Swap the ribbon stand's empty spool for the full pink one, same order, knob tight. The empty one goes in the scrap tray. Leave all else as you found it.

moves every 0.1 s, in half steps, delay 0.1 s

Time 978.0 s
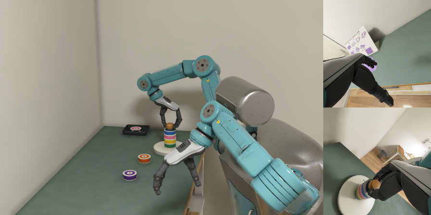C517 R506669718499600501598501480026t516523624i521564625m504565626e542601694 L509647528500600500596500529096t515512623i521394624m504394625e563618471

R498500501500492500500t500511498i499494499m500496499
R498502501500482500500t499500500i500499500m500499500
R498502501500462500500t500499500i500501500m500501500
R498502501498440501500t500498500i500501500m500502500
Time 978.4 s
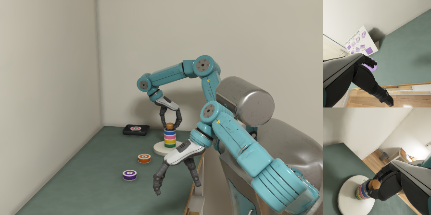C517 R506669718500600501600500494029t516522625i521566626m504566626e543600694 L509647528500600500596500529096t515512623i521394624m504394625e563618471

R498500501498412501500t500498500i500502500m500502500
R500498500500390500500t499498500i500502500m500502500e561502513
R499498498502380499500t499494499i500509499m500509499e581522531
R496500501500380500500t499496499m500508499e592538540
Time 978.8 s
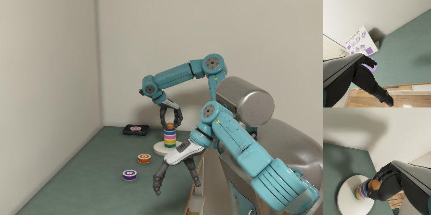C517 R506669718499600500578501562035t516519625i521569626m504569626e555601697 L509647528500600500596500529096t515512623i521394624m504394625e563618471

R496500501500380500500t499499500i500506500
R497498500500380500500t500502500m500501500
R500498497502380499500
R500500497500380500500i500499500
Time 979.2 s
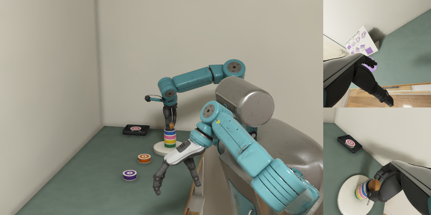C517 R505668718500600499503501600042t516518624i521575626m504575625e577610702 L509647528500600500596500529096t515512623i521394624m504394625e563618471

R500500500500380500500e611590515
R500500500500380500500e593612520
R502500499500384500500e565616520
R500500500500390500500e532626528
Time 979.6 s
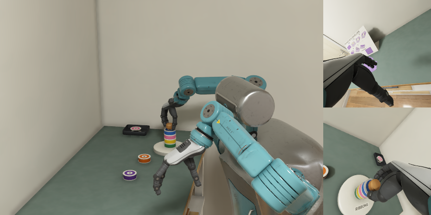C517 R505669718500600499426501568041t516518624i521575626m504575625e595631705 L509647528500600500596500529096t515512623i521394624m504394625e563618471

R500500500500392500500e495638541
R500500500500390500500e459634546
R502500499502388499500e442594539
R502500499503382500500
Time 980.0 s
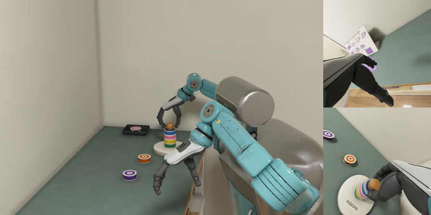C517 R505668718500600499400500496041t516518624i521575626m504575625e590656713 L509647529500600500596500529096t515512623i521394624m504394625e563618471

R502500499502378499500
R502500499500378500500
R501500502500378500500e426460520
R501500502503378500500e435426512
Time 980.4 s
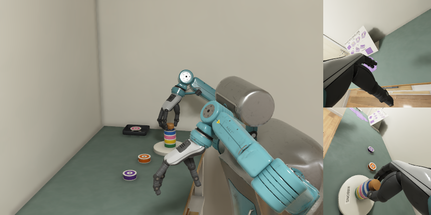C517 R505668718500600499439500421041t516518624i521575626m504575625e574655719 L509647529500600500596500529096t515512623i521394624m504394625e563618471

R500500500503392500500e437422505
R500500500500414500500e444442500
R500500500500432500500e454454498
R501500502500438500500e466436490
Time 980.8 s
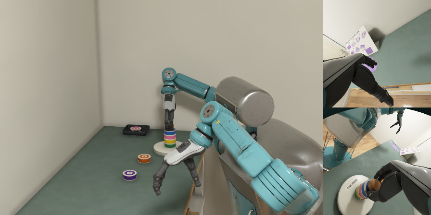C517 R506668718500600500501500400041t516518624i521575626m504575625e563642719 L509647528500600500596500529096t515512623i521394624m504394625e563619471

R501500502502438499500e466414480
R501500502502436499500e461404469
R499502498501434502500e456410462
R498500501501434502500e454420459
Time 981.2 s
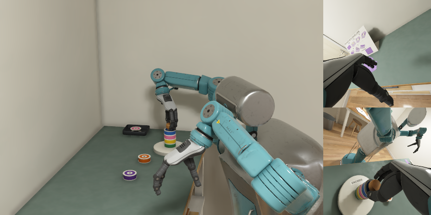C517 R506668718500600500545500411041t516518624i521575626m504575625e555624713 L509647528500600500596500529096t515512623i521394624m504394625e563619471

R498500501500430500500e454432459
R501500502500428500500e460446465
R500502500500442500500e475466476
R500500500500462500500e488482486
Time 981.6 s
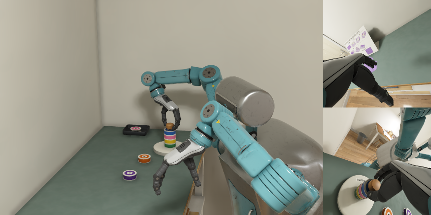C517 R506668718500600500581500441041t516518624i521575626m504575625e548613706 L509647528500600500596500529096t515512623i521394624m504394625e563618471

R501500502500482500500
hold
hold
Rt500502500i500497500m500498500
R500500500500502500500t500504500i500494500m500495500
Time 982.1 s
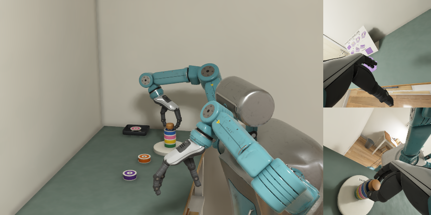C517 R506668718500600500585500448040t516519624i521574626m504574625e547612706 L509647528500600500596500529096t515512623i521394624m504394625e563618471

Rm500495500
R500500500500502500500t499504500i500494500m500495500
R500500500500508500500t499500500i500494500m500495500
R500500500500516500500t500498500i500494500m500495500
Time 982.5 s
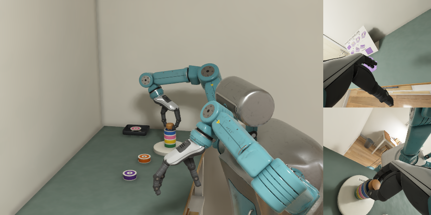C517 R506668718500600500584500446031t515522624i521567626m504568625e547612706 L509647528500600500596500529096t515512623i521394624m504394625e563618471

R500500500500538500500i500499500m500495500e505496497
R500502500500562500500t501505500i500497499m500499500
R497500500501590502500t501513498i499492497m500497498e534510510
R498500501501610502500t501519496i499487496m500495497e566530524
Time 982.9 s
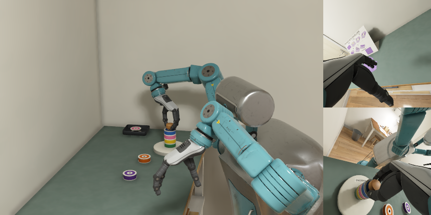C517 R506668718500600501554500416028t516523624i522566626m504567626e551612706 L509647528500600500596500529096t515512623i521394624m504394625e563619471

R500500500500620500500t501518496i499486496m500493497e591546531
R499500498500622500500t501517495i499484495m500491497e607556527
R497500500500622500500e615562517
R497500500500622503500e615568507
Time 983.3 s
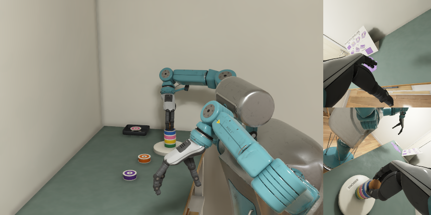C517 R506669718501600501472501404026t515525624i522565625m504566625e571623711 L509647528500600500596500529096t515512623i521394624m504394625e563619471

R497500502500622503500i499486496e611566495
R498500504501620502500e598564487
R498500504500620500500e582558481
R498498504501618502500e568536474
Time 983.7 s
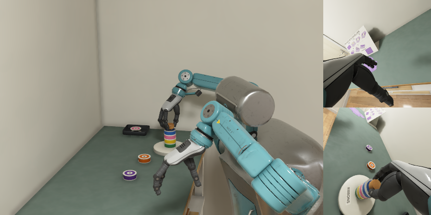C517 R505669717501600500409501459026t515524624i522565625m504566625e591636709 L509647528500600500596500529096t515512623i521394624m504394625e563618471

R499498506501612502500e550514474
R501500504503606500500e528508485
R501500504503604500500e508506497
R502500503502606499500e482510516
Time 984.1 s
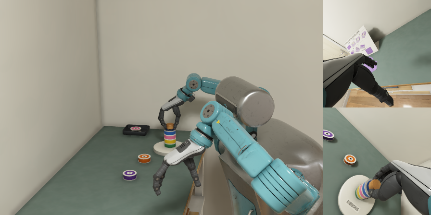C517 R505669717500600499406501535026t515524624i522565625m504566625e598638706 L509647528500600500596500529096t515512623i521394624m504394625e563618471

R502498503502612499500e459490522
R503498505503618500500
R502498503503622500500e422424511
R504498502502622499500
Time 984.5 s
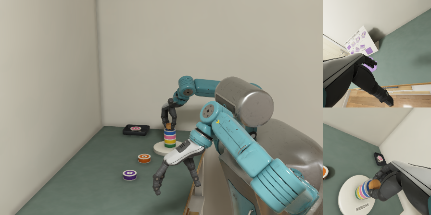C517 R504669718499600499462501592026t515525624i522565626m504566625e586630710 L509647528500600500596500529096t515512623i521394624m504394625e563619471

R504498502502620499500
R504498502502616496500
R506500501500614497500e404440485
R506500501500614497500e414408451
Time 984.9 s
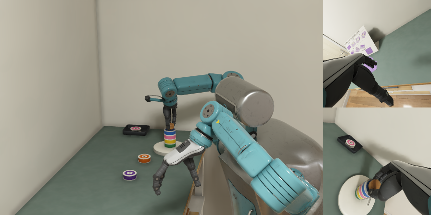C517 R505669719499600499543501590026t516524624i522564625m504565625e566618710 L509647529500600500596500529096t515512623i521394624m504394625e563618471

R504498499502614499500e415404435
R503498498502616499500t501519495m501495498e417434446
R502498496500616500500e428464460
R502498496500604500500e440478467
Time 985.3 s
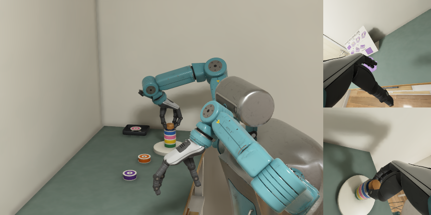C517 R506669719500600500596500528026t516523624i522564625m504565625e549604699 L509647529500600500596500529096t515512623i521394624m504394625e563618471

R500498497500584500500e454484474
R500498497500558500500
R499498498500534500500e481492487
R499498498500516500500
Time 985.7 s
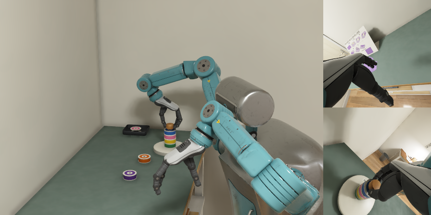C517 R506669719500600500598500483026t515524624i522564625m504566625e542602695 L509647529500600500596500529096t515512623i521394624m504394625e563618471

hold
hold
R499498498498492501500t501514497i499490497m500495498
R499498498500482500500t500505499i499497499m500498499
